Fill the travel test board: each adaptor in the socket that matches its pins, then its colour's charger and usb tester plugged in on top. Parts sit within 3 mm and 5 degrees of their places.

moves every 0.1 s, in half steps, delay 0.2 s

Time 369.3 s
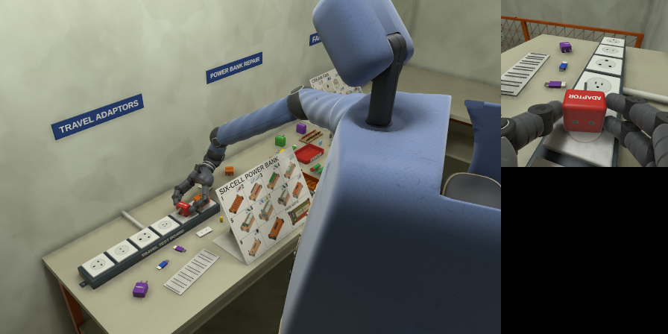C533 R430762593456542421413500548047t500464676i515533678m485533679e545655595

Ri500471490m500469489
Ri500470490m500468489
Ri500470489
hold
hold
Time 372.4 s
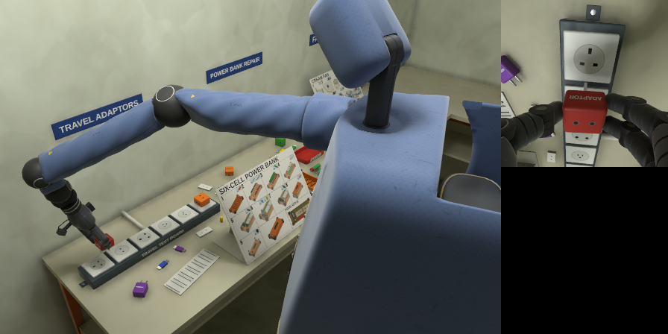C533 R365749526526594523428503569043t500467675i515532678m485532678e442624518

R479524472509500496500e466560385
R491530483506500497500e485564415
R499516495
R503508495
R504500498
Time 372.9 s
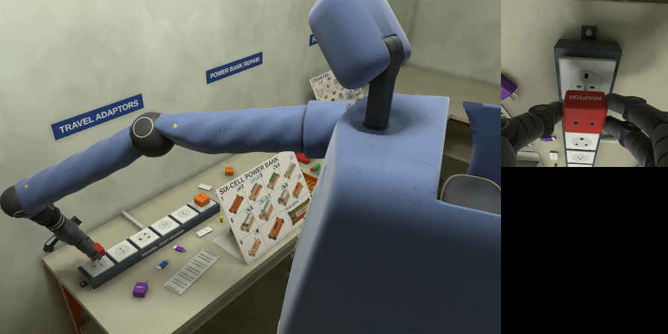C533 R360754520530591530428501570043t500467675i515532678m485532678e435633495

hold
R505498496502500501500
hold
hold
hold
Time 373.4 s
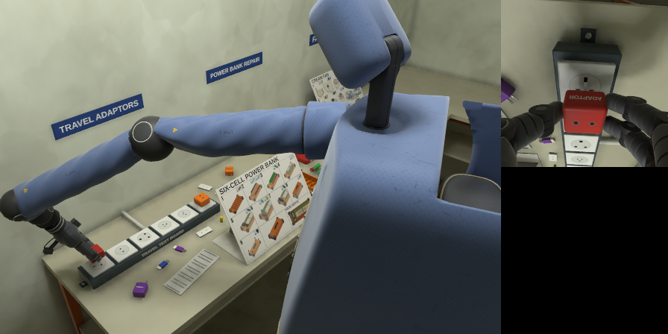C533 R359755520529591531428500570043t500467675i515532678m485532678e435633494

R505498499
R505502499t500538484i500469489m500468488
R506504497
R506506497
R506506497
R506506497
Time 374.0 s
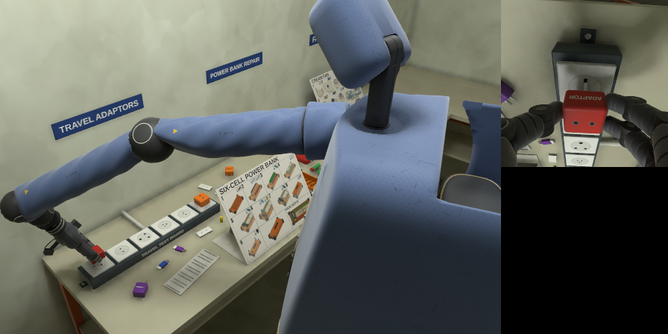C533 R359757520529591531428500570043t500467675i515532678m485532678e435635494

R505506499
R505506499
R506508497
R506506497
R506506497
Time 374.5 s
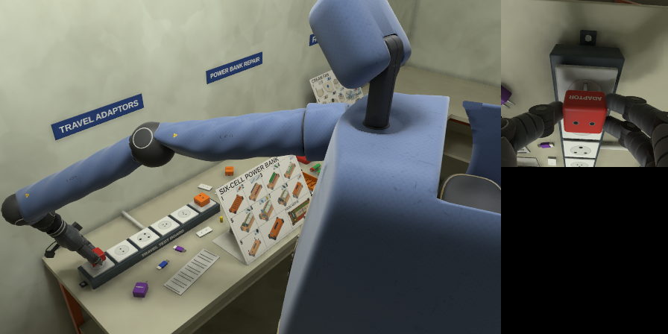C533 R359759520529591530428500570043t500467675i515532678m485532678e435637493

hold
hold
hold
hold
R506504497
R506512497
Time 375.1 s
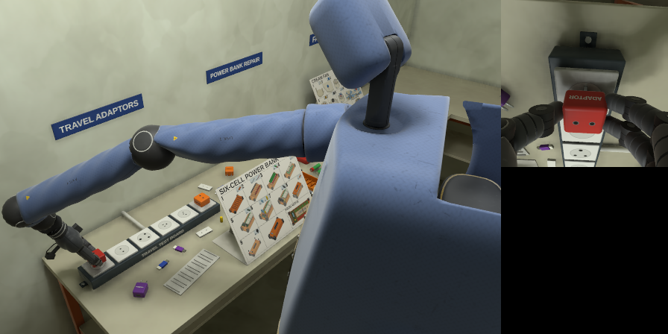C533 R359760520529591531428500570043t500467675i515532678m485532678e435639492

R506516497
R508518498
R508520498
R508522498
R508524498
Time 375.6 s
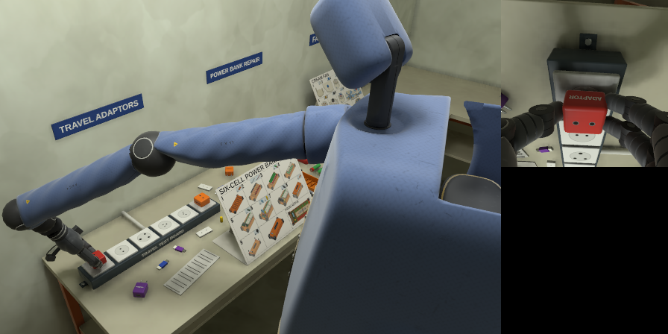C533 R359762520529591531428500570043t500467675i515532678m485532678e435643488

R509526496
hold
hold
R508508498t500530489i500477493m500476493
R508500498t500511497i500492498m500492498
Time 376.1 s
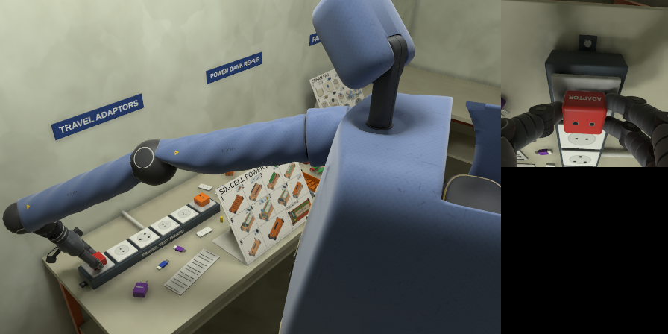C533 R359764520529590531428499570043t500467675i515532677m485532677e435646485

R508498498t500499500i500501500m500501500
Rt500498500i500502500m500502500
Rt500497500i500503500m500503500
Rt500497500i500504500m500504500
Rt500493501i500509501m500507500
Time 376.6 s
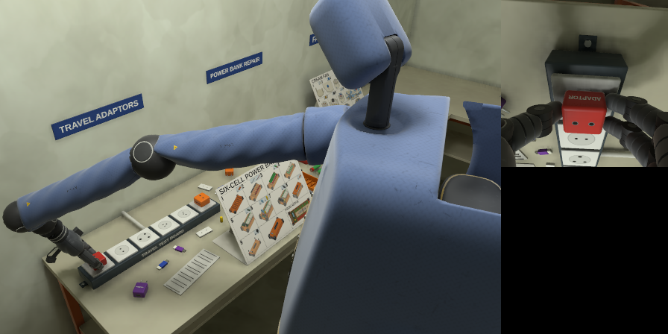C533 R359764520529591531428500570048t500464676i515533677m485534678e435643488

Rt500494501i500510501
Rt500496501i500510502
Rt500499500i500508501
R505486499t500498500i500510501m500503500
R500466500
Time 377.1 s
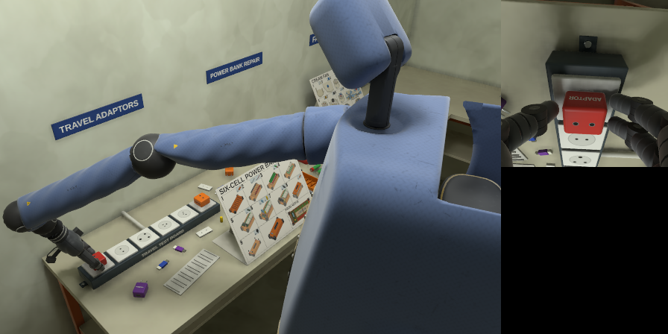C533 R359764520529591531428499570061t500457677i515541678m485541678e435643489

R503446515499500502500i500503500
R513436540498500503500i500497500e505434570
R528444579496502507500i500495500e519422606
R538468606493502508500e536446616
R545486621491504511500e550466632
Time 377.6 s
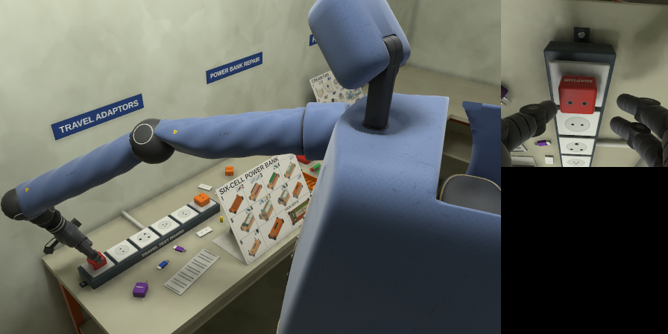C533 R360752528527592530428498570067t500455676i515546678m485543678e437627505

R547494622490504513500e562474631
R548492621489504515500e567474627
R552494616489504515500e575482621
R558494615488504516500e586486622
R562494615487504518500e599492620
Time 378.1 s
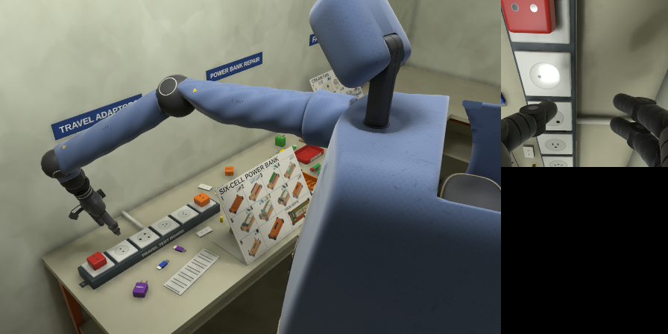C533 R371751561517596521431496572066t500455676i515544678m485543678e454617541

R568498614486504520500
R570494610486504520500e608492608
R577498606486504520500e611498595
R580496600484504519500e619504590
R585498596484504519500e621510582
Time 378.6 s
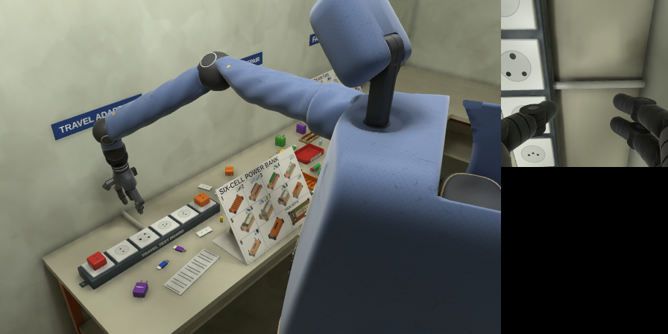C533 R388751591502600509434494575066t500455676i515544678m485543678e483612572

R593500594484504519500e628516575
R593490591486504520500e628510566
R600498586484504519500e626520558
R605498582484504519500e629524548
R607498579484504519500e626528542
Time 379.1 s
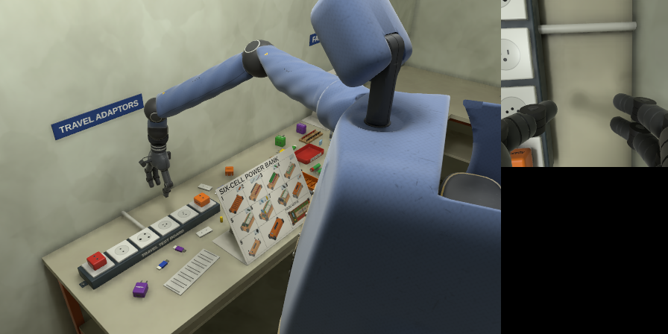C533 R411751616485599496437494578066t500455676i515544678m485543678e517613593

R609500571484504519500
R613498568484506519500
R618496564484504516500
R619496558485504514500
R618498553486504515500e594514506
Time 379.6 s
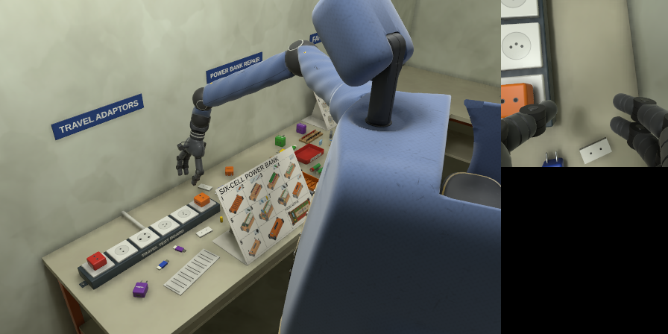C533 R436751634471594484441495581066t500455676i515544678m485543678e552618602

R621498547486504515500
R622498541487502514500
R625500541489502510500
R614506534490502508500
R602512527491502507500
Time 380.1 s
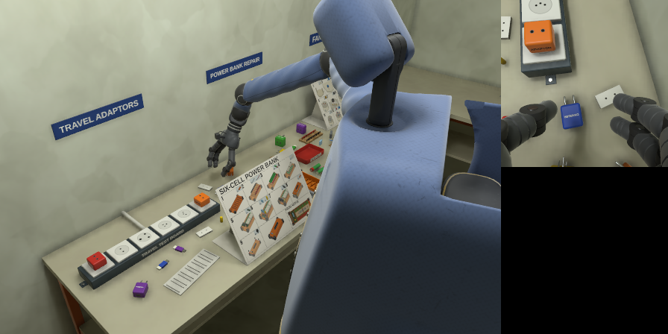C533 R470751650458587473444498583066t500455676i515544678m485543678e579621603

R572520516494500506500
R538528506e491514499
R514526499
R505516496500502500500
R505506496
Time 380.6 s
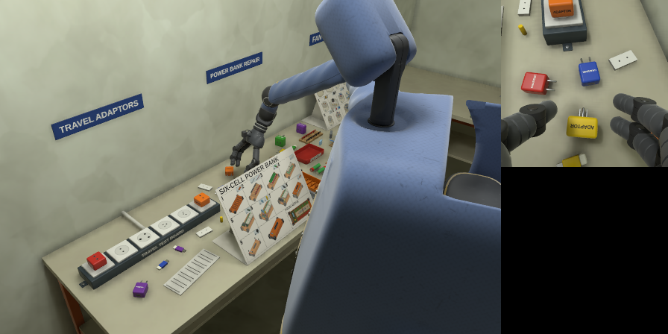C533 R486757654455584469444500583066t500455676i515544678m485543678e586623602

hold
hold
hold
hold
hold
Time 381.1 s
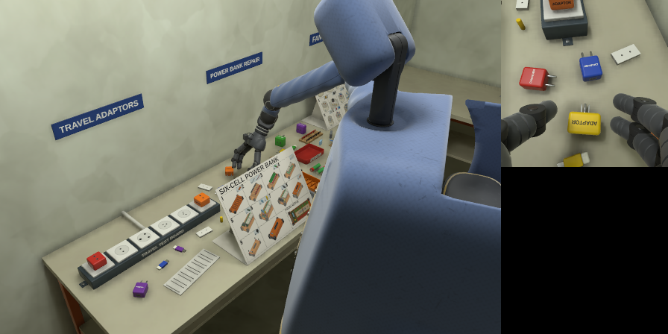C533 R487759655454584470445500583066t500455676i515544678m485543678e587624602

hold
hold
R499496497
hold
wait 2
R505504499494500510500
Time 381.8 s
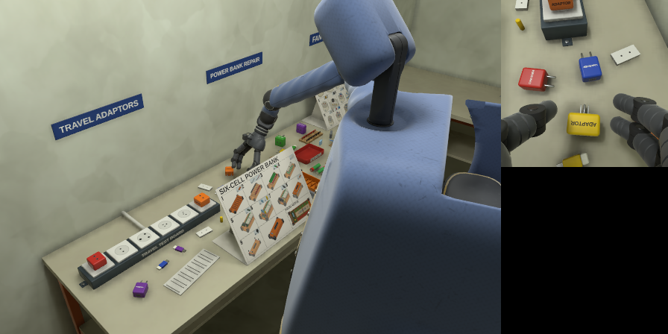C533 R486759655454584470445500583066t500455676i515544678m485543678e586624602

R509514501489500519500t500506499i500495499m500496500
R514522504486500524500t500502500i500497499m500498500
R510518503487500522500t500507499i500494499m500495500
R511514502488502521500t500499501i500500501m500500501
R507510500489502519500i500501501
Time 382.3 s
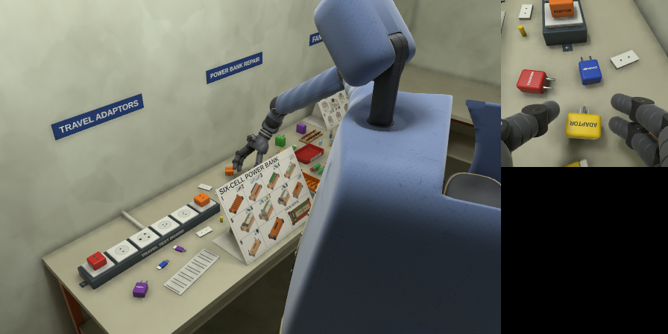C533 R487763656442572461444500583058t500460676i515540677m485540678e586631602

R510510499490502517500
R509510501490502517500
R509510501490502517500
R506510501490500517500
R504510500490500517500
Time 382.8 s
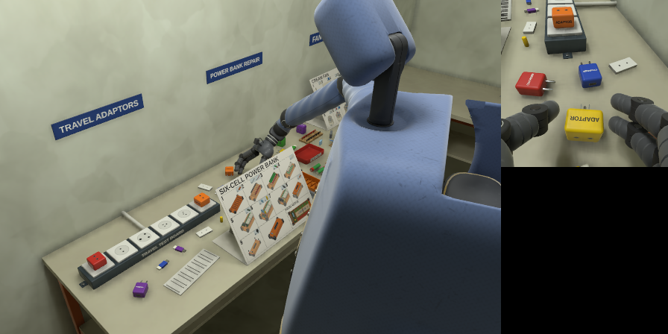C533 R489766656433560456445500583061t500458677i515541678m485541679e587642600

R507510500491502516500
R507510500491502516500
R507508500490502517500
R506514497492502514500
R505518496
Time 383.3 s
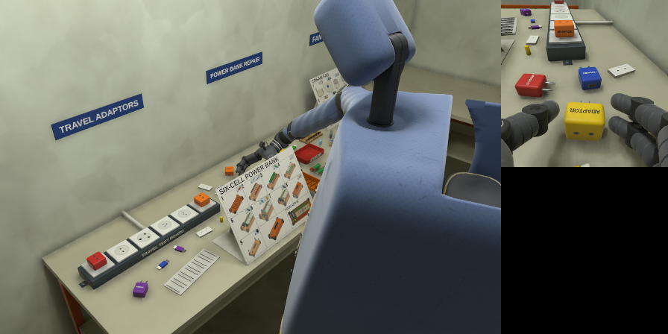C533 R491770657425544451445500584061t500458677i515541678m485541679e586658596

R500516496
R499510497
R499506497
hold
R500498496
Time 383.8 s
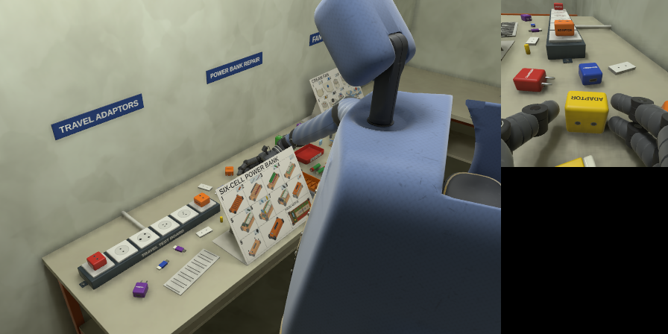C533 R491774658424543451446500584061t500458677i515541678m485541679e583665594

hold
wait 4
R501494498
R502492501501500503500
R503492499
hold
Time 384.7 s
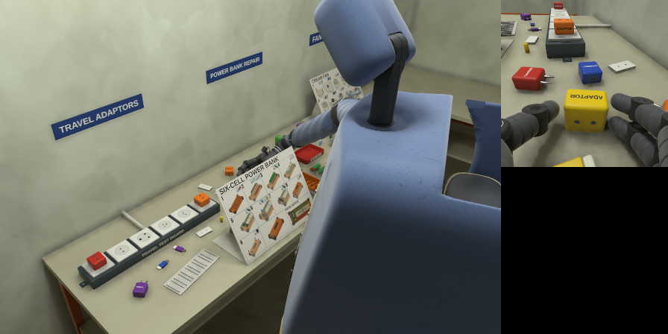C533 R491774658424542451446500584061t500458677i515541678m485541679e582666594

hold
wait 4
Rt500506500i500495500m500494500
hold
Ri500495500
Rt500506500i500494500m500494500
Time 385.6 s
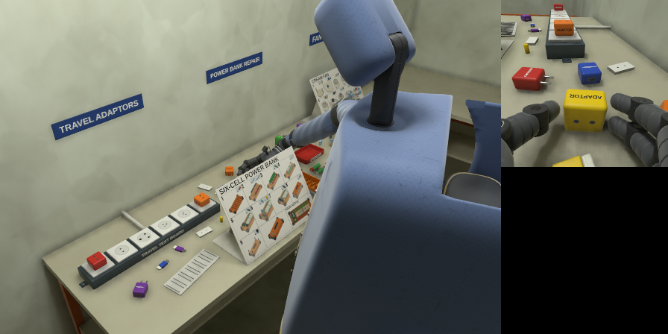C533 R491774658424542451446499584054t500462677i515538678m485538679e582666594

Rt500506500i500494500m500494500
Rt500506500i500494500m500494500
Rt500508497i500494498m500494498
Rt500523492i500483495m500482495
Rt500537484i500472490m500471490
Rt500540482i500469489m500468488
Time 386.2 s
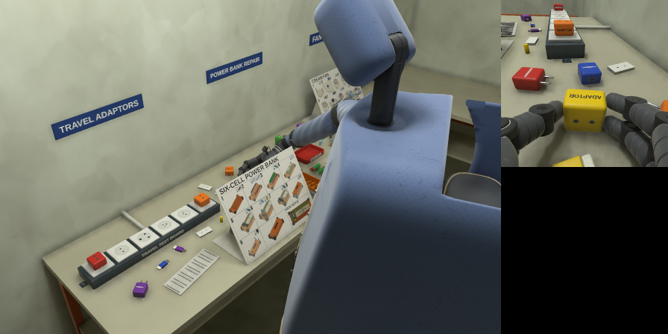C533 R491774658424542451446499584046t500466677i515534678m485534679e582666594

Rt500540482i500468489m500467488
hold
hold
R501472498
R499448497
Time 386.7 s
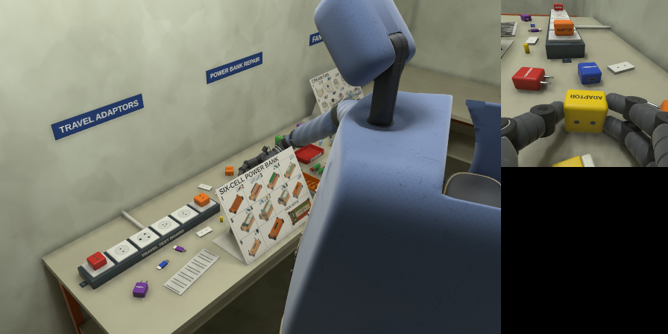C533 R491774658424542451446499584043t500468676i515533678m485533678e583666594

R489430498505500496500
R477426496508500491500
R467424497511500490500
R459438495511498490500
R452448495511498490500e475464511
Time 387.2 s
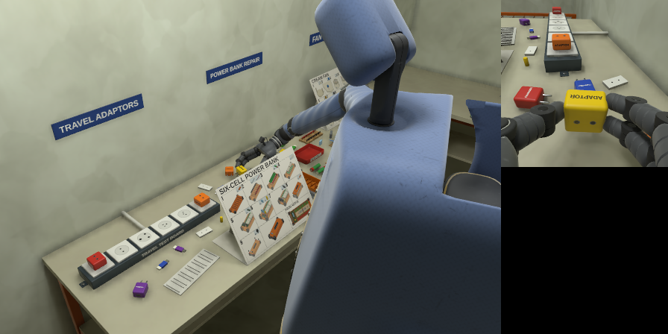C533 R486757658426549454446497584043t500468676i515533678m485533678e590647598

R447452495512498488500e472474509
R451454492511500485500e472476509
R444454488514500485500
R439456485515498483500
R435460485515498483500
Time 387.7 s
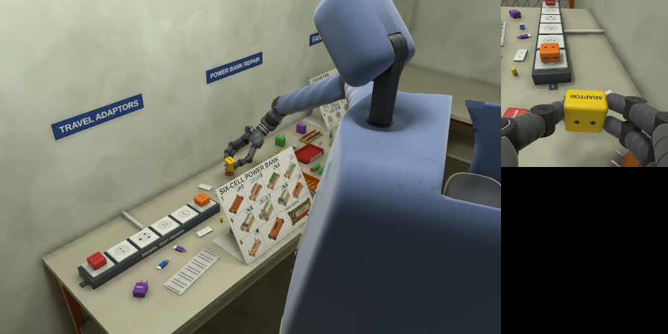C533 R472747656432562460445495583043t500468676i515533678m485533678e588636601

R422460480518498481500
R404464469524498475500
R388466458528496468500
R382474445530496464500e387466508
R380480432531496463500
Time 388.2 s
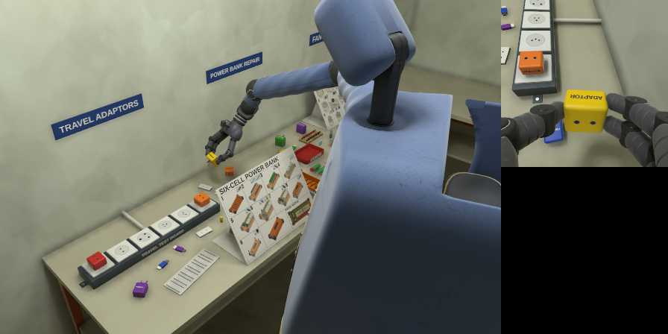C533 R448739649449581473442490581043t500468676i515533678m485533678e575627603

R385486419532496461500
R396490404531496458500
R407494394531494458500e338472477
R418498387530494460500e335472466
R432500379528496461500e333482457
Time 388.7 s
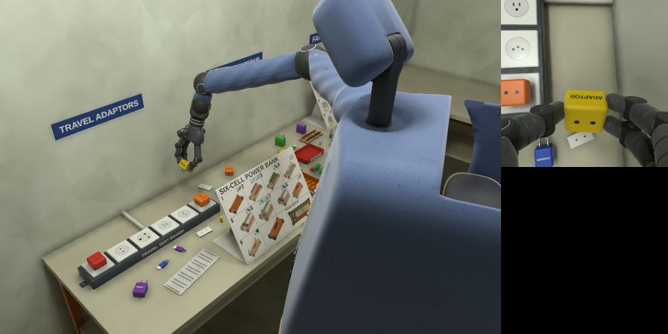C533 R424737630477597495436489576043t500468676i515533678m485533678e542619601

R443504372525496461500e335492445
R456512370524496463500e337500437
R466520369523496465500e341506428
R477528366520496465500
R483538367518498469500e359526413
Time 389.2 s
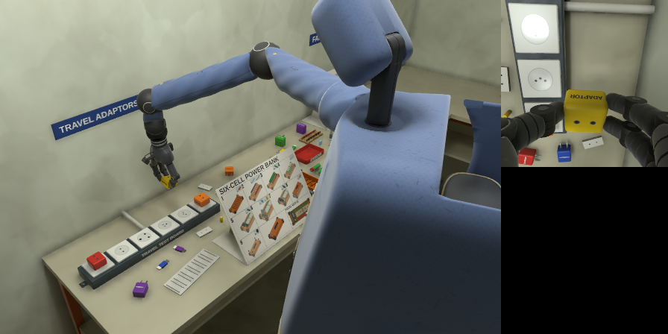C533 R412739599509598518430493571043t500468676i515533678m485533678e504615587

R490548378515498474500e364510408
R495548402511498481500
R500542440505500487500e418494431
R506542471502502492500e438494447
R501524491e463498469
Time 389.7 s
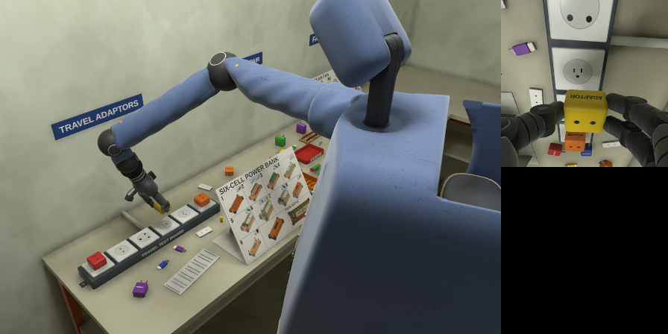C533 R410751573528591530428499569043t500468676i515533678m485533678e476616567

R504514493
R503502495
hold
Rt500538483i500467488
hold
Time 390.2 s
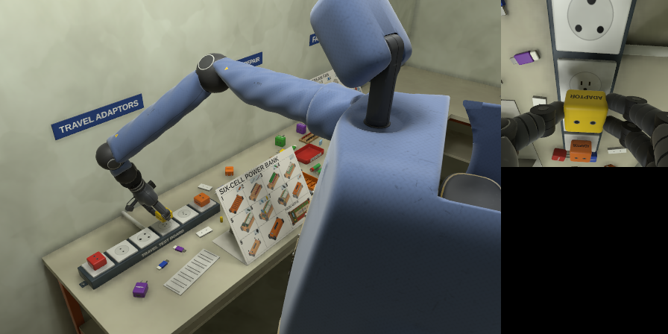C533 R410755572529591530428499570043t500468676i515533678m485533678e472615563

hold
hold
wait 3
R504496498
hold
hold
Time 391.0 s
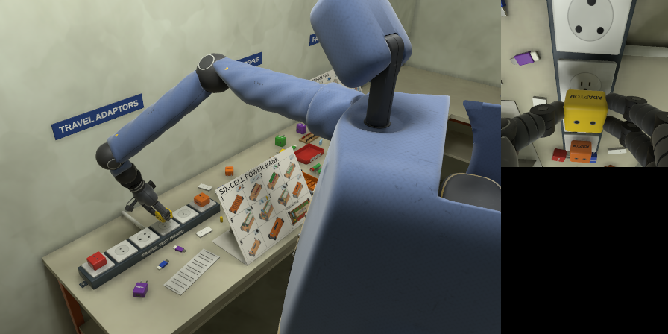C533 R410755572529591530428499570043t500468676i515533678m485533678e472615563

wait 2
R500500496
R499504495
R499504495
R499504495502498501500
R500504496
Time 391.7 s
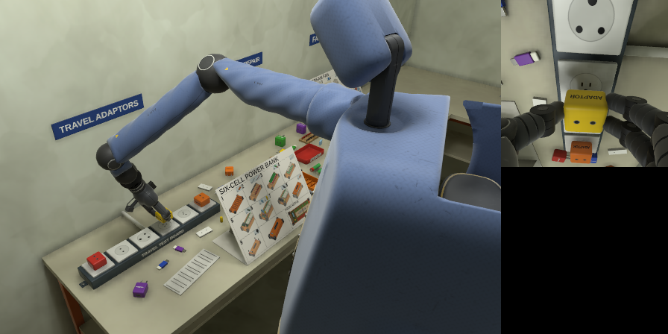C533 R410756572529591530428499570043t500468676i515533678m485533678e472616563

R500504496
R500504496
R500506496
R501506498
R501504498
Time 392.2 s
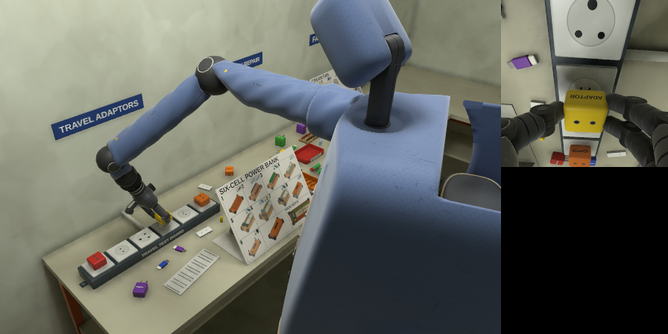C533 R409758571528591531428499569043t500468676i515533678m485533678e471617562

R501504498
R502504497
hold
hold
hold
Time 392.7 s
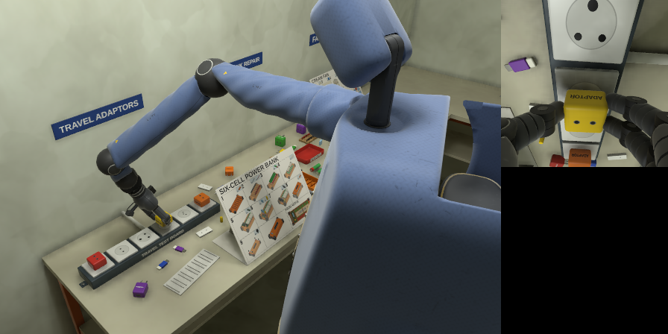C533 R409760571528591531428499569043t500468676i515533678m485533678e471618562

R501498498
R501504498
R502510497
R502516497
R502518497
R502520497
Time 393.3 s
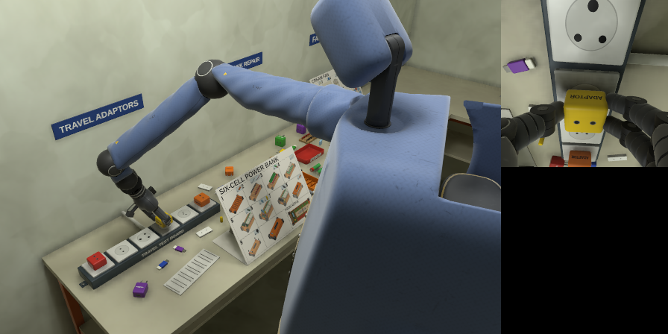C533 R409762571528591531428499569043t500468676i515533678m485533678e471620561

R502524497
R502524497t500539483i500468489
R502524497
R502520497
hold
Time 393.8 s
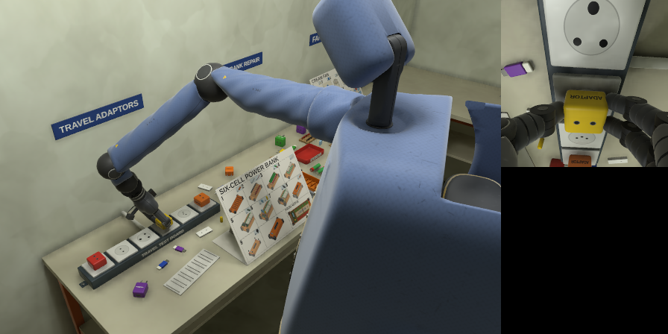C533 R409763571528590532428498569043t500468676i515533678m485533678e470622560

hold
R502508497t500521494i500483496m500483496
R502500497t500501500i500499500m500499500
R502498497t500499500i500501500m500501500
R503498495t500498500i500503500m500503500
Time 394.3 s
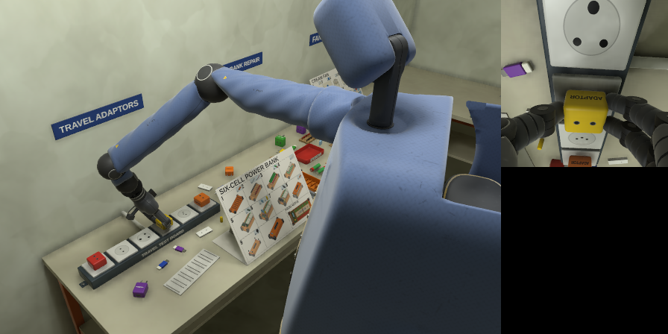C533 R409763571528591531428499569044t500467676i515533678m485533678e470622561

Rt500498500i500504500m500504500
Rt500493500i500507500m500507500
Rt500492500i500508500
Rt500494500i500505500
R502494497i500502500
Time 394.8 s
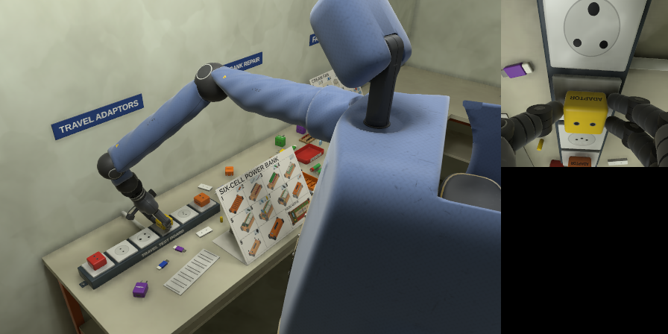C533 R409764571528591531428499569055t500461676i515539678m485539678e471621561

R499480495e496494495
R497464494i500499500e496480495
R494442490
R493428489
R493420491
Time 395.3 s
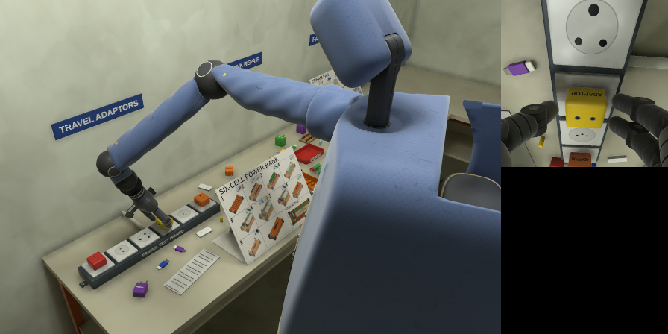C533 R409759571528591531428499569062t500457676i515542678m485542678e471616562

R499418495e505456503
R498428496e500446496
R500444496e492446486
R499466497e491470488
Re492492490
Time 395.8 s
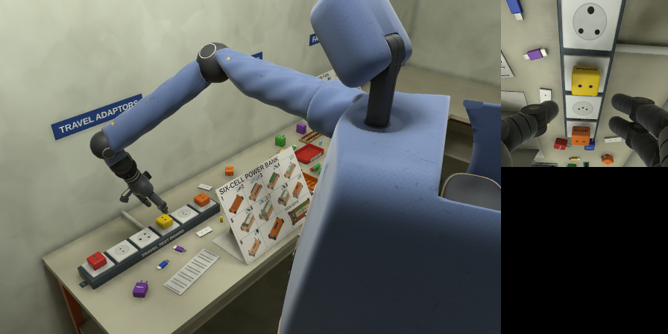C533 R408740569527591531427498569062t500457676i515542678m485542678e472602562

hold
hold
hold
B503495492
B509485479
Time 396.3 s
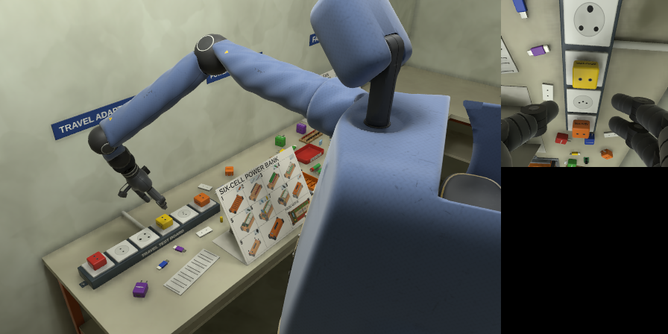C533 R407738569528591531428499569062t500457676i515542678m485542678e472600562

B516474465
R505504507 B521465453
B524459444
B525455439
B525454438
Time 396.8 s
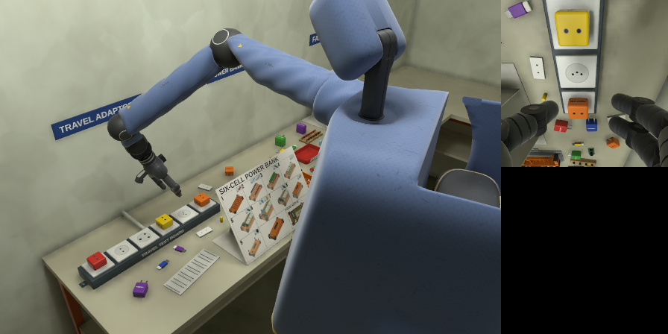C533 R430738606532591527438499578062t500457676i515542678m485542678e493600589

B524457442
B521463450
B516472461
B510482475
hold
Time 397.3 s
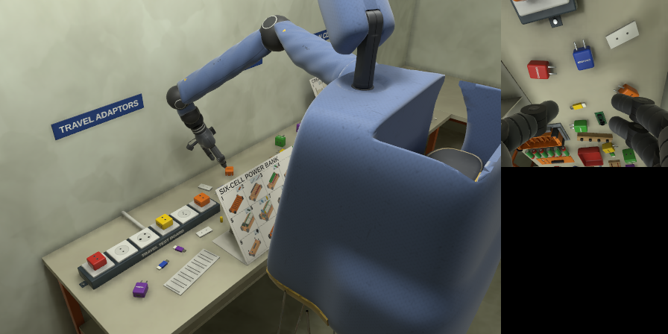C533 R469738648536591520453499588062t500457676i515542678m485542678e529599622

hold
hold
R502498501500500500500
hold
hold
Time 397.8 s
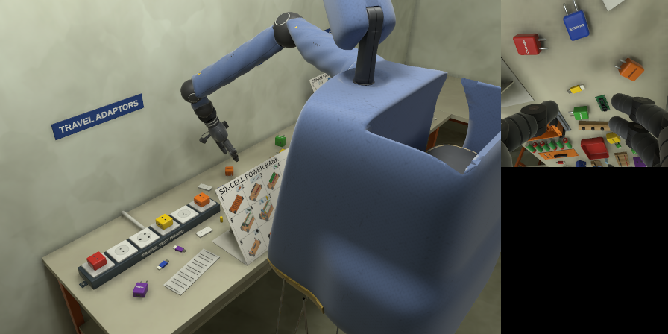C533 R474737653537591520455499589062t500457676i515542678m485542678e532600625

hold
R499496495
hold
hold
R519498507498496499500t500498500i500502500m500502500
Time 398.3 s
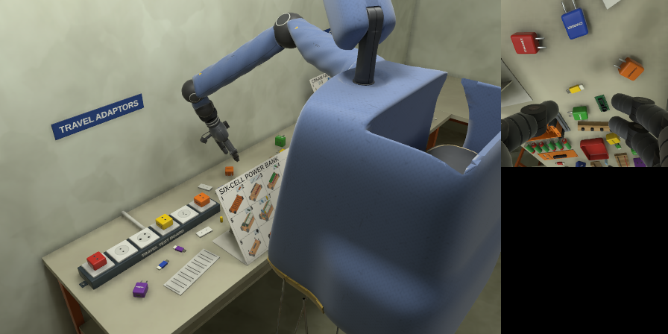C533 R475738654537591519455499590062t500457676i515542678m485542678e532600625

R544500519497492498500
R571500533490484497500
R587498542487474495500e563494523
R602498551482464492500e568486522
R609498552477458491500e576486521
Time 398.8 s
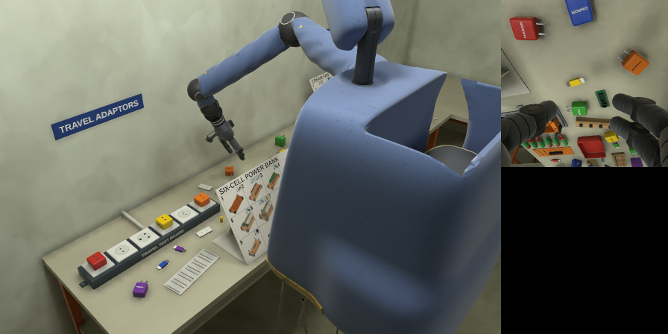C533 R485738659537591518448504585065t500456676i515543678m485543678e543598629

R613500552476452490500e577488519
R615500556473448491500e576488517
R614500555471444490500e576504517
R614500555469442489500e585520517
R612500554469440489500e576514512
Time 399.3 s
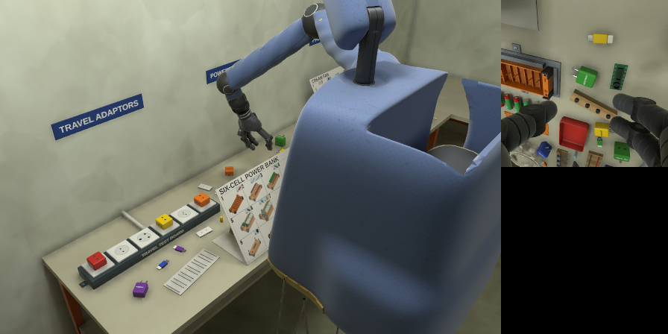C533 R514739675538592514419525553065t500455676i515543678m485543678e565594635

R612500554468438491500e560504508
R610498553466436491500e549494503
R610500553466436491500e545502503
R610498553467436492500e555518505
R612500554466436494500e557530506
